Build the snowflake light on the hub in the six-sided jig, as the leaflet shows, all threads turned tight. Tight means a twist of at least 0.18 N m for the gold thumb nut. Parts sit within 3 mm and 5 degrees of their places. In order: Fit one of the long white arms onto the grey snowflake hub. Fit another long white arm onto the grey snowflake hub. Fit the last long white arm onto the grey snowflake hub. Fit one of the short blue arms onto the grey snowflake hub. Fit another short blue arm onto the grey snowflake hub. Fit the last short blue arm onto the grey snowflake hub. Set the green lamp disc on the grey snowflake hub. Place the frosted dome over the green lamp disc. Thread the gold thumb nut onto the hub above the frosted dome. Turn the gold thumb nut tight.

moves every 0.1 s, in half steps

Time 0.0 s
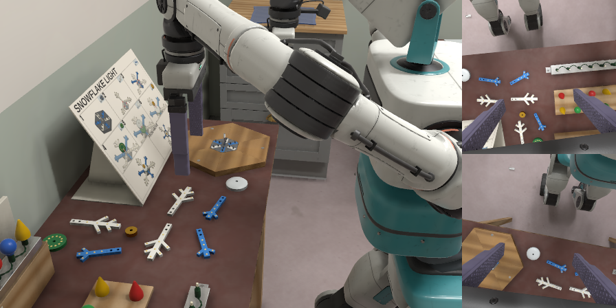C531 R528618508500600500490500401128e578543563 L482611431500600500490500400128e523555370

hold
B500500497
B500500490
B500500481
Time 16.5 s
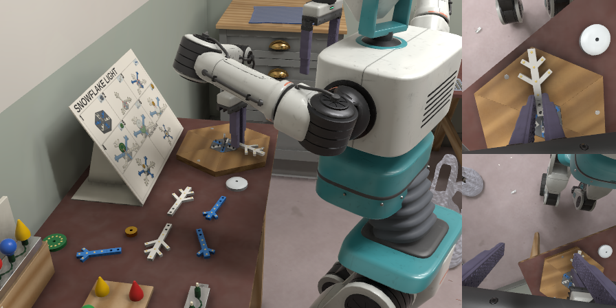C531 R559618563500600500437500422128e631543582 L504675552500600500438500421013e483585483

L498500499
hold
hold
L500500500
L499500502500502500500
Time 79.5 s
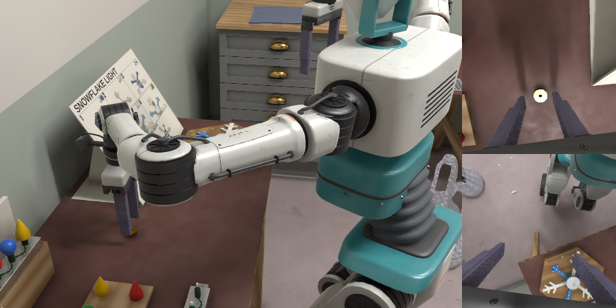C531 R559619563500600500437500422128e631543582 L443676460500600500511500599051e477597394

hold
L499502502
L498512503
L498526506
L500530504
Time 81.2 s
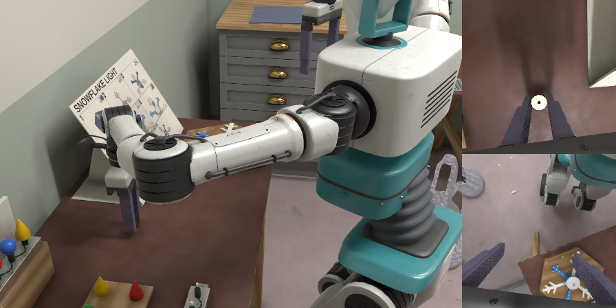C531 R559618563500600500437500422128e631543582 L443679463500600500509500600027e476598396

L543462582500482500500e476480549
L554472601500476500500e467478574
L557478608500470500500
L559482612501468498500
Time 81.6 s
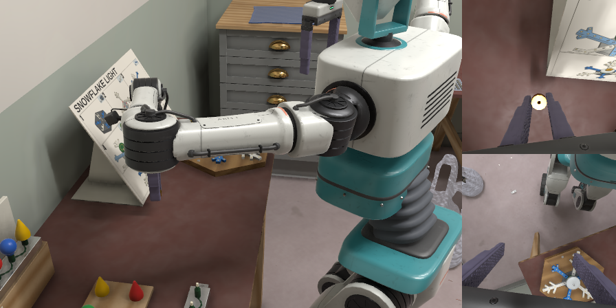C531 R559618563500600500437500422128e631543582 L454672484499600499491500600027e469594411

L559482612501466498500
L559482612501464498500
L560484610500462500500e492484604
L559482612502462501500e501482613
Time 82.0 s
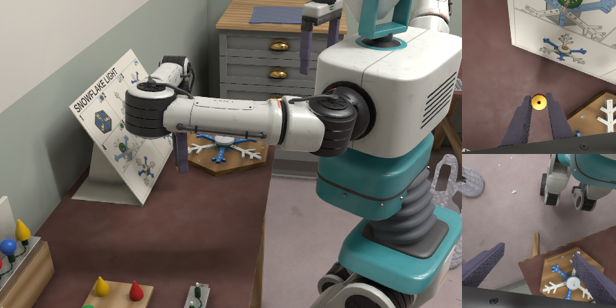C531 R559619563500600500437500422128e631543582 L467668508500600499465501594027e465591435

L559480612502462501500e510488611
L559482612503464499500e520488610
L557484610503466499500
L559482612502468501500
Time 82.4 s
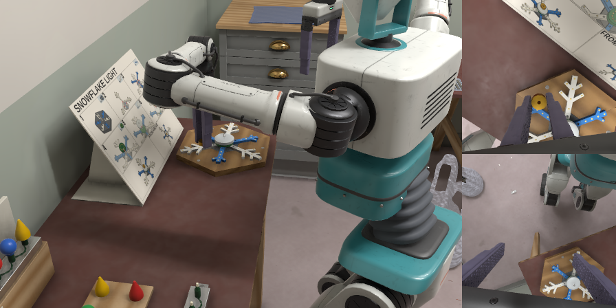C531 R559619563500600500437500422128e631543582 L482663537500600499438500578027e470588460

L560484610502470501500
L554496601501474498500
L545508589503480499500
L530520557502488501500
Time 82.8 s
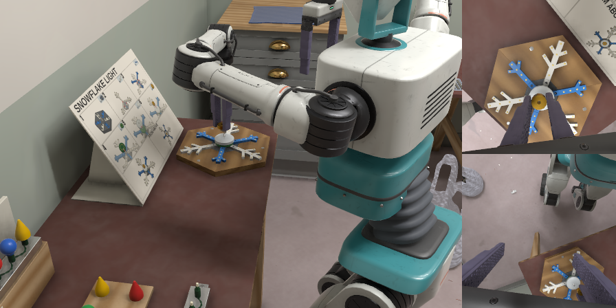C531 R559619563500600500437500422128e631543582 L492663556501600499426501567027e481589482

L513528525502494501500
L501522506
L497508501
L498502499500500500500
L500500500
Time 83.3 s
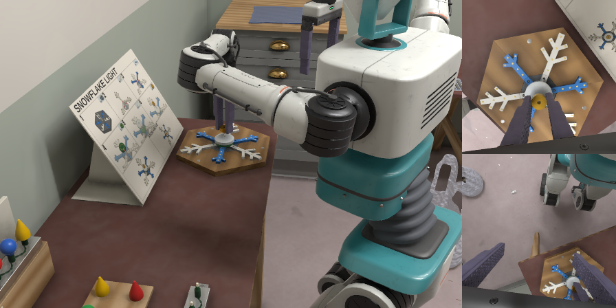C531 R559619563500600500437500422128e631543582 L494667559500600500424500564027e483592485

hold
L500504500
L498508499
L499510497
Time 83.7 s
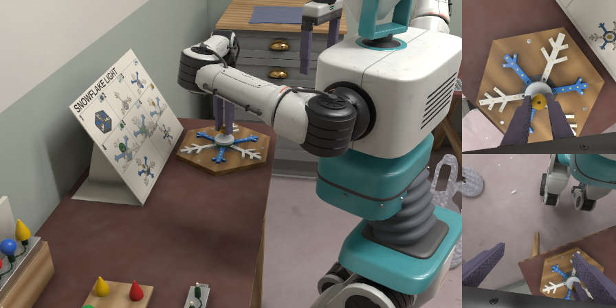C531 R559619563500600500437500422128e631543582 L494668559500600500424500565027e483592485

L501510498
L500512500
L500512500
hold
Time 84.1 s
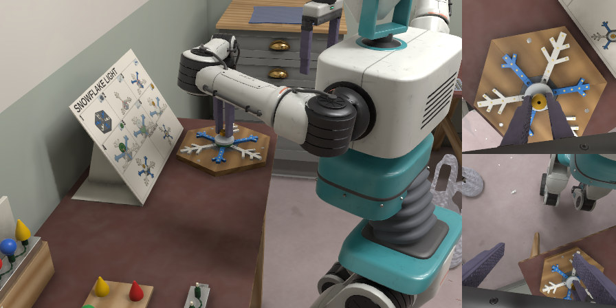C531 R559618563500600500437500422128e631543582 L494670559500600500424500565027e483593485

hold
L500504500500546500500
L500504500500594500500
L500504500500610500500
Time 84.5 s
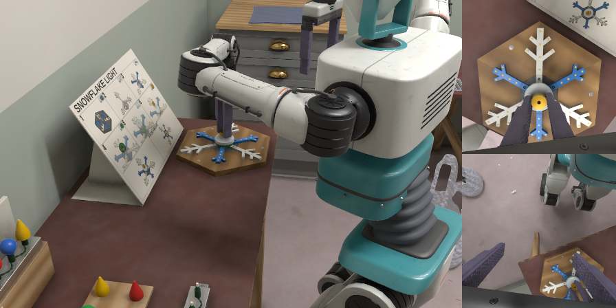C531 R559618563500600500437500422128e631543582 L494670559500600500450500587027e483594485

L500504500500610500500
L500504500500612500500
L500504500500612500500
L500504500500612500500
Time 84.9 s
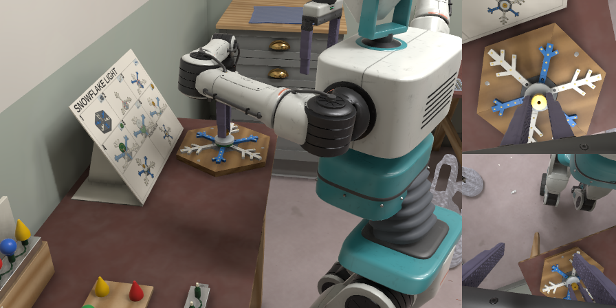C531 R559618563500600500437500422128e631543582 L494670559500600500541500591027e483595485

L500504500500612500500
L500504500500612500500
L500504500500612500500
L500504500500612500500
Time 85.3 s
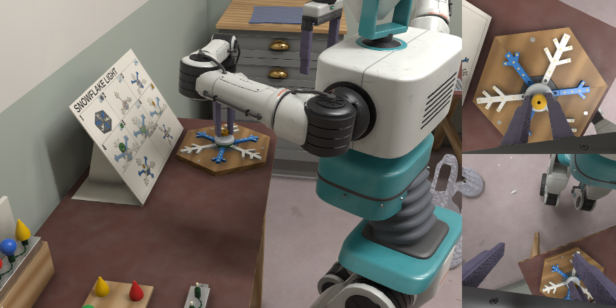C531 R559618563500600500437500422128e631543582 L494670559500600500596500529027e483596486

L500504500500612500500
L500504500500612500500
L500504500500612500500
L500504500500612500500
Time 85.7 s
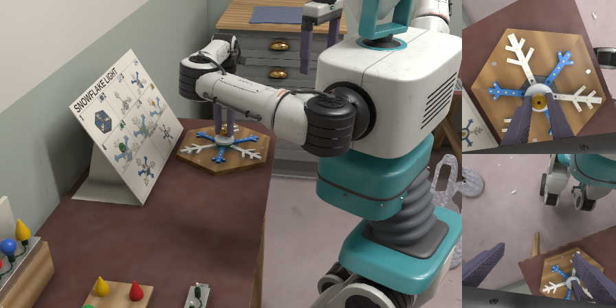C531 R559618563500600500437500422128e631543582 L494670559500600500585500448027e483597485

L500504500500610500500
L500504500500610500500
L500504500500612500500
L498504499500612500500
